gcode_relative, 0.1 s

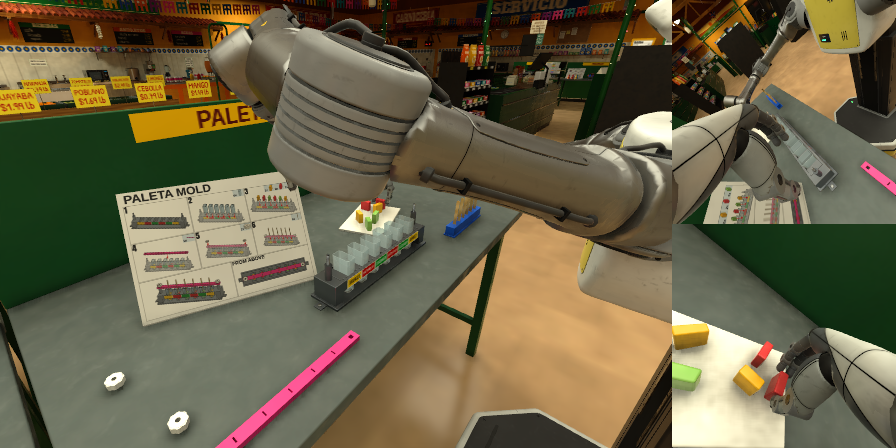R 790 -255 848, 0 0 -100, 100 2 0, 36, tips 14 23 134, 26 75 135, 6 75 136, -11 43 71. L 568 316 1122, 0 0 -100, 22 97 0, 64, tips 12 -10 134, 26 -91 135, 7 -91 135, -11 -44 71. Base. Camera 122 742 1328, 60 -67 -44, -75 -67 -1

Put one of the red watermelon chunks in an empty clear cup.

T1 G91 G1 X0.0 Y0.0 Z0.0 A0.0 B0.0 C0.0 S20.3
T1 M100 (thumb) -0.9 -3.1 0.1
T1 M100 (middle) 1.0 3.9 0.2
T2 G91 G1 X0.3 Y0.4 Z0.0 A0.0 B0.0 C0.0 S65.0
